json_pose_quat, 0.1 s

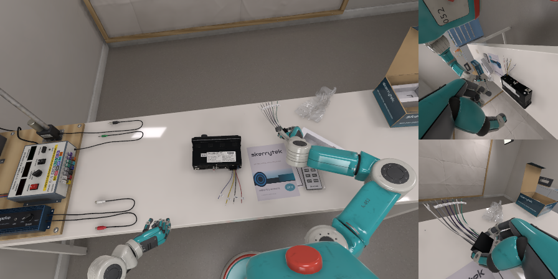R 280 -430 129, 63 -14 -77, -22 -98 0, 15, tips 10 14 82, 10 48 83, 4 29 43, -6 27 39, -14 27 35. L 382 36 197, 58 -60 -55, 76 64 11, 20, tips 10 -10 82, 10 -52 83, 4 -29 49, -7 -26 44, -14 -26 40. Camera 181 4 808, 36 -33 -87, -77 -64 -7
{"right": {"position": [0.280, -0.430, 0.129], "rotation": [0.039, 0.934, -0.103, 0.339], "gripper": 0.015, "thumb": [0.010, 0.014, 0.082], "index": [0.010, 0.048, 0.083], "middle": [0.004, 0.029, 0.043], "ring": [-0.006, 0.027, 0.039], "little": [-0.014, 0.027, 0.035]}, "left": {"position": [0.382, 0.036, 0.197], "rotation": [0.448, 0.395, 0.787, -0.154], "gripper": 0.020, "thumb": [0.010, -0.010, 0.082], "index": [0.010, -0.052, 0.083], "middle": [0.004, -0.029, 0.049], "ring": [-0.007, -0.026, 0.044], "little": [-0.014, -0.026, 0.040]}}

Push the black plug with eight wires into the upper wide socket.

{"right": {"position": [0.286, -0.434, 0.129], "rotation": [0.032, 0.925, -0.089, 0.368], "gripper": 0.000, "thumb": [0.011, 0.022, 0.081], "index": [0.011, 0.039, 0.082], "middle": [0.004, 0.030, 0.043], "ring": [-0.006, 0.028, 0.038]}, "left": {"gripper": 0.021, "index": [0.010, -0.053, 0.083], "middle": [0.004, -0.029, 0.050], "little": [-0.014, -0.026, 0.039]}}
